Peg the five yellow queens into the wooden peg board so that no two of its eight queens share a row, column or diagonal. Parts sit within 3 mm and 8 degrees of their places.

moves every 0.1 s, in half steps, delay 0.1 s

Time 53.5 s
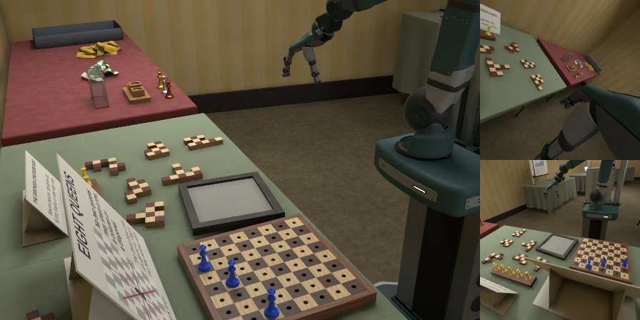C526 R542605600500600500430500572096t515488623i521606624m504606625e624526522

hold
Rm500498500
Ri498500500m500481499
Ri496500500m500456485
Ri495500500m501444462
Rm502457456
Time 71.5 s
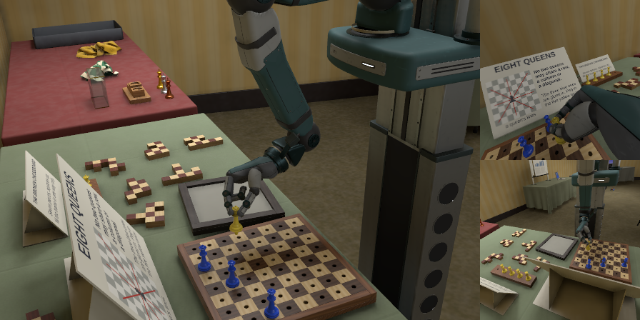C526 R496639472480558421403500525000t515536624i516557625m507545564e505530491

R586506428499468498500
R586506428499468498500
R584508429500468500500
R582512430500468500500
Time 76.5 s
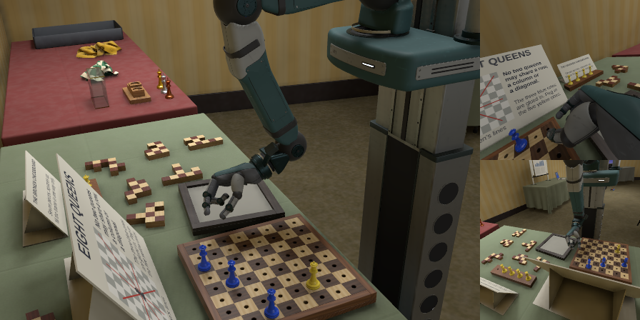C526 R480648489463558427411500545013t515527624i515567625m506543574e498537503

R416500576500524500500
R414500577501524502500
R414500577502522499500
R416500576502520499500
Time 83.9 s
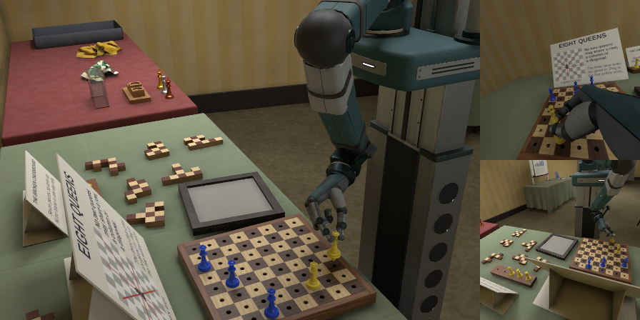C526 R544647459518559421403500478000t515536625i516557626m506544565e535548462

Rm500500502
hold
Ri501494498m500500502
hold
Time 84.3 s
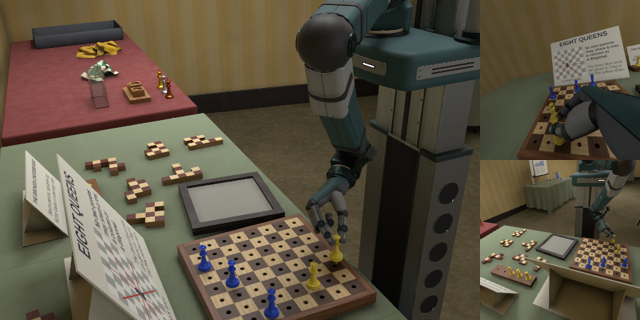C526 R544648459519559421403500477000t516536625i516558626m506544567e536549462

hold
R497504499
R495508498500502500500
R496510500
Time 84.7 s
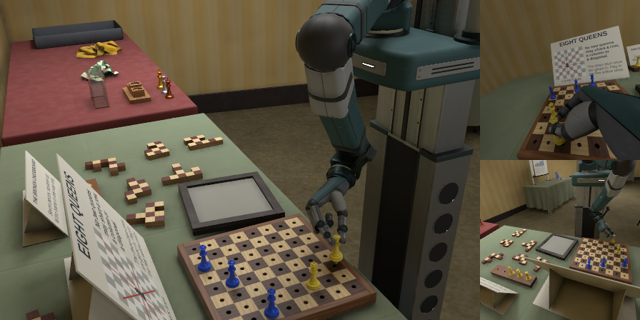C526 R544649459518559421403500477000t516536625i516557626m506544568e535549463

R498510501
R501512502
R500512500
R500512500
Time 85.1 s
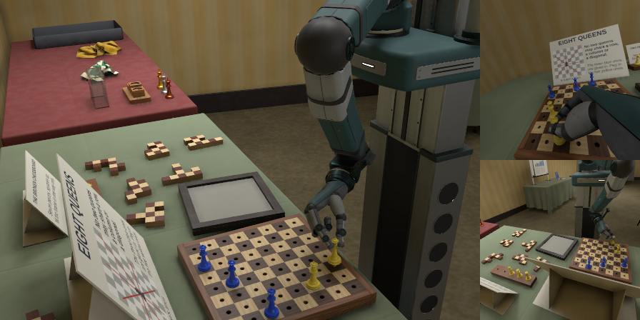C526 R544651459518559421402500478000t516536625i516557626m506544568e535551463

R500512500
R500512500
R500510500
hold
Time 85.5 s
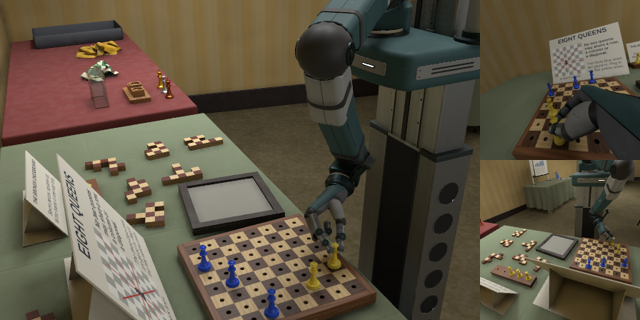C526 R544654459518559421402500478000t516536625i516557626m506544568e535553463

Rt499505498
R500500500
hold
hold
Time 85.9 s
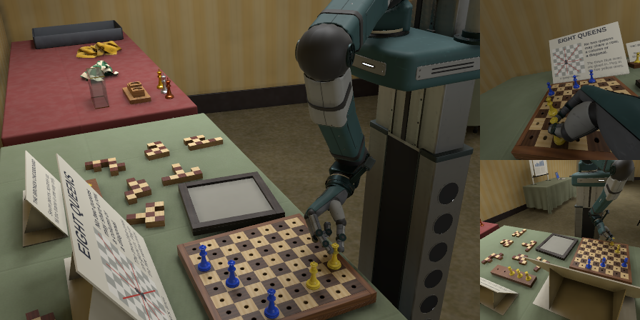C526 R544654459518559421402500478000t516535625i516557626m506544568e536554464

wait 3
Rt500503499i501498499
Rt500501500i500499500
Rt500498500i500502500
Rt500496500i499504500
Rt500491499i499510499m500500502
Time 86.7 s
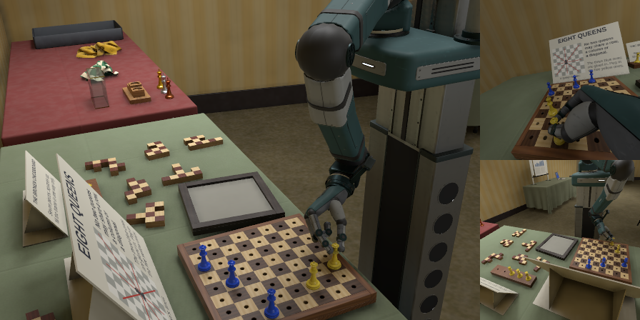C526 R544654459518559421402500478003t516534625i516558626m506544568e535554464

Rt500491499i499510499
Rt499495500i499506500m500500502
Rt499499500m500500502
R496490506500502500500m500500502
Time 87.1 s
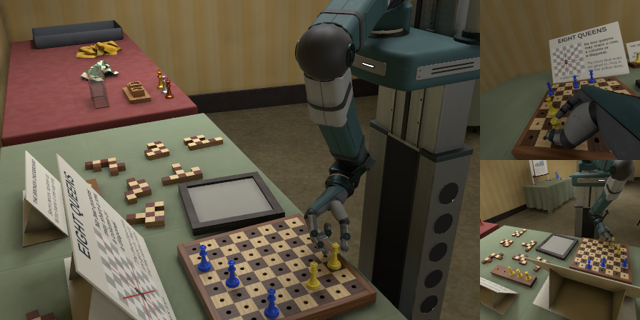C526 R544654459518559421402500478015t515526624i515567625m506544570e536554464

R490472516500506500500i500499500m500500502
R473462532498514501500t500501500m500500502
R447466548498526501500m500500502
R425476558500534500500m500500502
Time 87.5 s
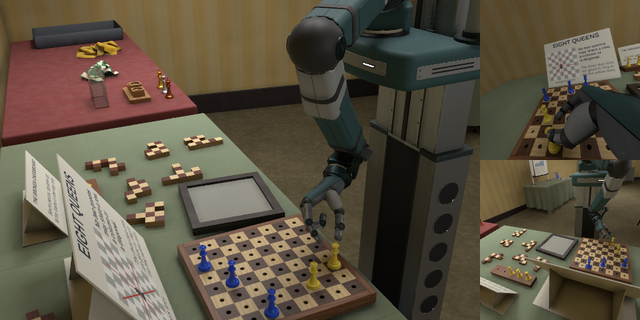C526 R540648463512559420401500485014t515527624i515567626m506544572e532551465

R415486559500538500500
R408494559500538500500m500500501
R407498560500538500500m500500501
R405500561500538500500
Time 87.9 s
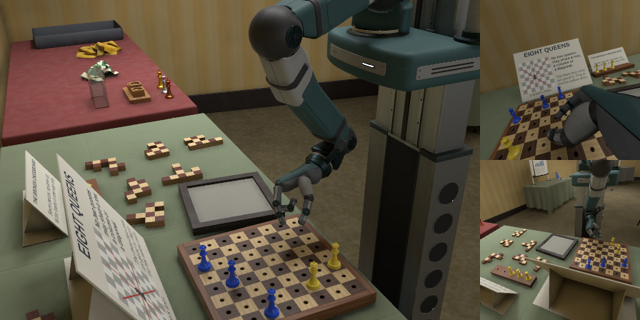C526 R523646474494559419400500508013t515527624i515567626m506544573e515548479

R403502562500536500500
R400502561500534500500
R402502560501532502500
R402502560501530502500
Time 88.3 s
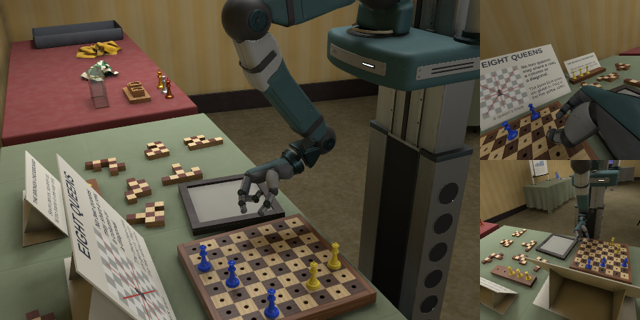C526 R500646487471558424407501536013t515527624i515567626m506544574e502543496

R403502562502528499500
R401502563502526499500
R403502562502524499500
R401502563500522500500
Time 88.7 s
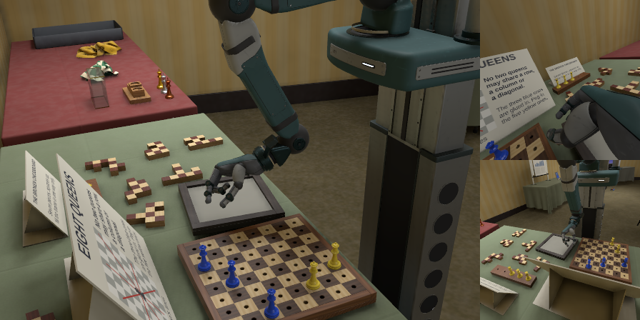C526 R479647499457558431415501553013t515527624i515567626m506544574e495537511

R400502561500520500500
R403502562501518502500
R403502562502518499500
R401502563502516499500
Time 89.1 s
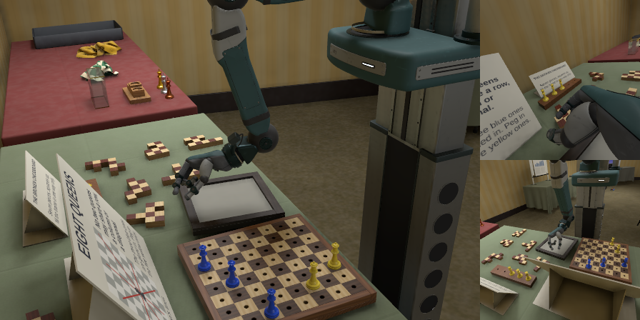C526 R458648511448558438423500564013t515527624i515567626m506544574e493533523

R401502563502516499500
R404502564500514500500
R403502562500514500500
R401502563502512499500
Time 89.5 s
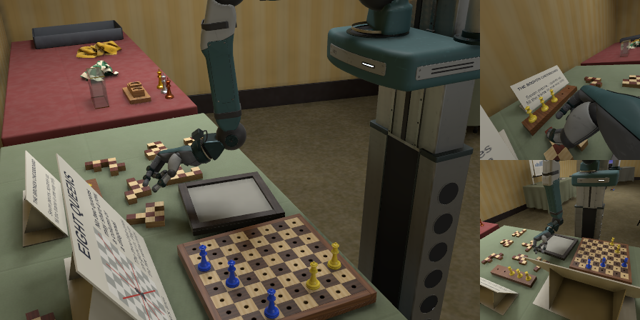C526 R437648523442558443431501572013t515527624i515567626m506544574e492532532

R402502564502512499500
R407502562502510499500
R414502557500508500500
R429502548500508500500
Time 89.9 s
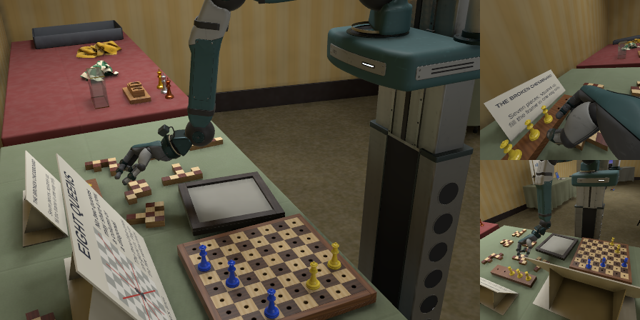C526 R417649535438559448436501577013t515527624i515567626m506544574e492535539

R450500536
R472500521
R488500512
R496500506501500502500
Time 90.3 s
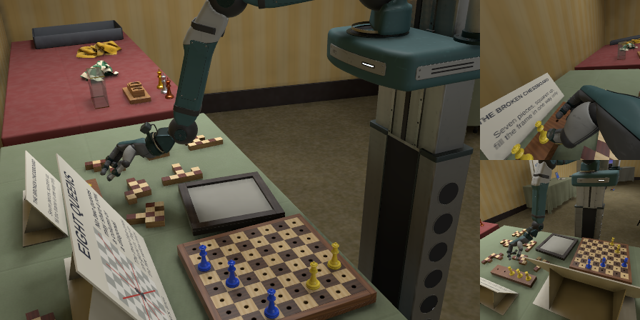C526 R407649540436559450438501579013t515527624i515567626m506544574e492538542

hold
R501500502500500500500
hold
hold
R483510486500498500500
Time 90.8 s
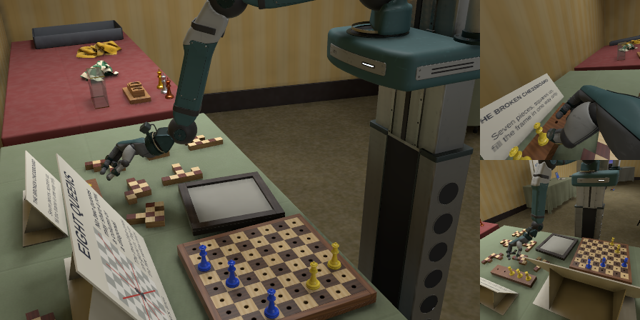C526 R407649541436559450439500579013t515527624i515567626m506544574e492539543

R464520475500496500500
R456526467500494500500
R460524470500494500500t500504500i500494500
R470516478
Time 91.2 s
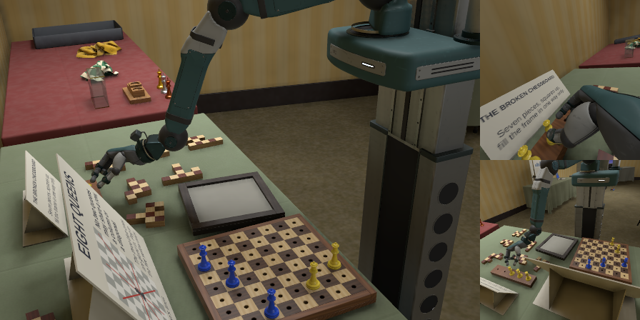C526 R400653536438558448436500577013t515527624i515567626m506544574e493545540

R483510488500498500500t500504500i500494500
R493504494t500504500i501494500
Rt500504500i501494500
Rt500504500i501494500
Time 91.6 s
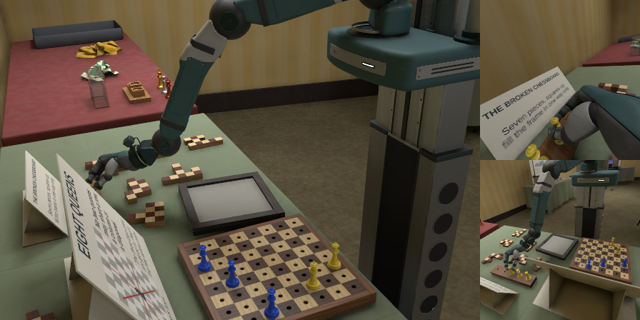C526 R397655533439559447435500576004t515532624i516559626m506544574e493550539

Rt500504500i501494500
Rt500502500i500496499
Rt500505498i501493497m500500498
R500498500i501493497m500500497
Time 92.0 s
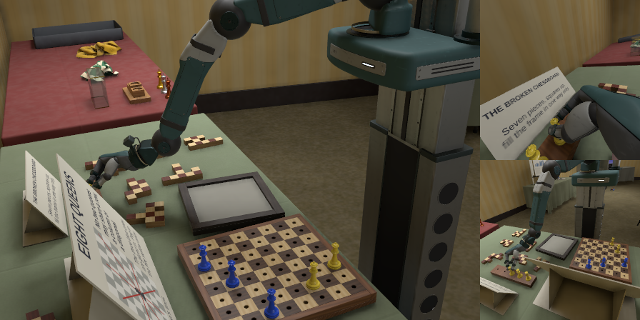C526 R397655533439558447435500576002t515533625i516555627m506544574e493550539

R500484500t500505498i500498498
R502464499i500500499m500500497
R513440490500498500500t501506499m500500497
R531430477500496500500m500500497
